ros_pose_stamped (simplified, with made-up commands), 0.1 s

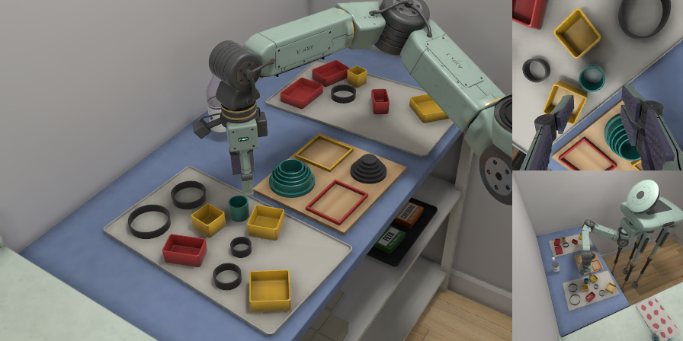R 676 203 96, 0 -1 -100, 70 -71 1, 58. Base. Camera 49 944 883, 49 -61 -62, -81 -59 -6
pose: {position: {x: 0.6761, y: 0.2025, z: 0.0961}, orientation: {x: 0.926, y: 0.379, z: 0.001, w: 0.004}}
gripper: {position: 0.0583}
base: {forward: 0.0000, left: 0.0000, turn_left: 0.000}

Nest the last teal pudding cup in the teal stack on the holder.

pose: {position: {x: 0.6796, y: 0.2189, z: 0.0931}, orientation: {x: 0.945, y: 0.326, z: 0.000, w: 0.004}}
